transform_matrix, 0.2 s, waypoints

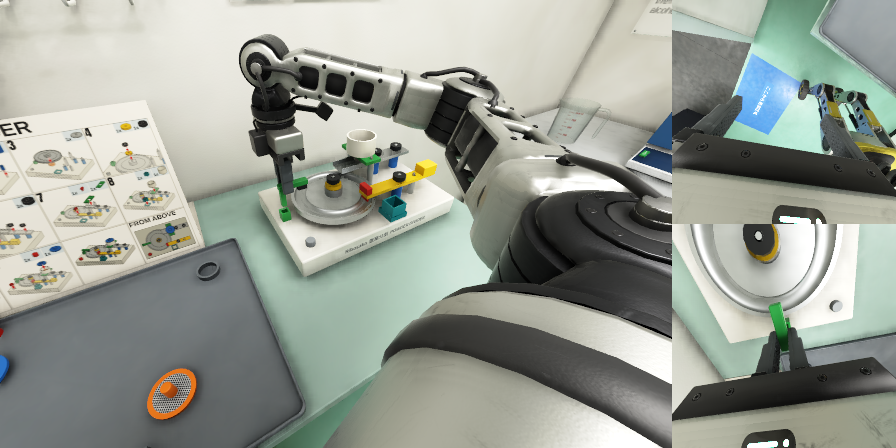R 466 -314 132, -1 0 -100, -96 29 0, 13. L 215 440 197, 0 0 -100, 0 -100 0, 110. Base. Head -47 42. Camera 97 -61 421, 51 -55 -67, -73 -68 0
right matrix: -0.288 -0.958 -0.005 0.466 -0.958 0.288 -0.001 -0.314 0.003 0.005 -1.000 0.132; gripper: 0.013
left matrix: 1.000 0.000 0.001 0.215 0.000 -1.000 0.002 0.440 0.001 -0.002 -1.000 0.197; gripper: 0.110
base: 0.000 0.000 0.000
head: -0.823 0.732

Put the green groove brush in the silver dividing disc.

right matrix: -0.287 -0.958 -0.004 0.467 -0.958 0.287 -0.001 -0.313 0.002 0.003 -1.000 0.128; gripper: 0.000
